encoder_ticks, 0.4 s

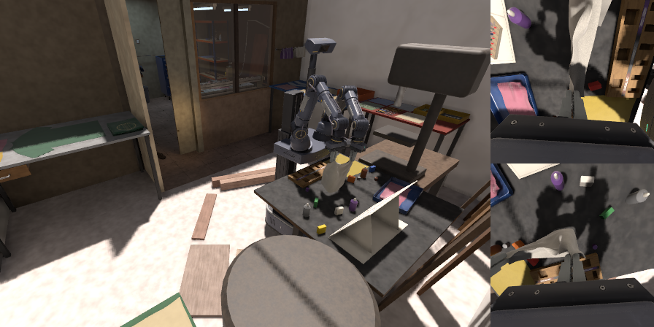R joints -49 25 -74 105 6 60 -6, 403 -318 1042, 0 0 -100, -31 -95 0, 2. L joints -53 60 -15 65 -2 70 -55, 450 -164 1007, 0 0 -100, -99 17 0, 2. Torso joints 546. Base. Camera 989 -1538 1759, -64 58 -51, 67 74 0
1488,2329,1207,3242,2115,2728,1977,2,1450,2727,1881,2785,2025,2848,1417,2,546,0,0,2048

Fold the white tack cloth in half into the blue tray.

1442,2300,1185,3141,2076,2855,1988,5,1441,2697,1879,2726,2024,2940,1443,0,545,0,0,2048
